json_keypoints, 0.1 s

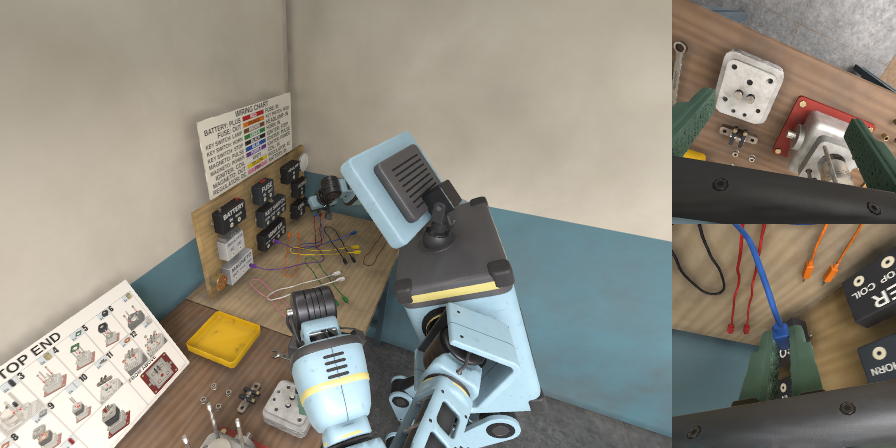R 551 -468 161, 40 -43 -81, 73 68 0, 11. L 340 336 229, 0 0 -100, -1 100 0, 110. Base. Camera 225 748 870, 16 -84 -52, -98 -21 4
{"right": {"points": [502.8, -415.9, 258.3, 539.8, -478.1, 161.3, 562.4, -457.1, 161.4]}, "left": {"points": [339.7, 335.1, 349.0, 339.3, 400.5, 229.2, 340.4, 270.5, 228.8]}, "base": [0.0, 0.0, 0.000]}

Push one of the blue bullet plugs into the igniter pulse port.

{"right": {"points": [523.5, -388.2, 243.1, 577.3, -436.2, 146.7, 588.6, -419.7, 146.9]}, "left": {"points": [339.7, 335.2, 348.8, 339.3, 400.5, 229.0, 340.4, 270.5, 228.6]}}
